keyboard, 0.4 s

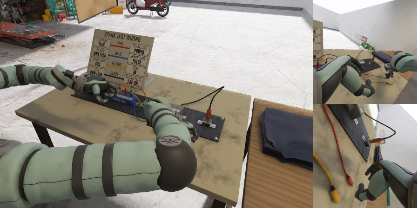R 132 524 493, 31 87 -39, 78 0 63, 16, tips 14 19 90, 14 59 91, 5 36 62. L -155 391 590, 67 48 -57, -65 1 -76, 16, tips 14 -19 91, 14 -60 92, 5 -37 62. Base. Camera 572, 1 57 82, 100 -1 0

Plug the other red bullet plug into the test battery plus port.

R> f17
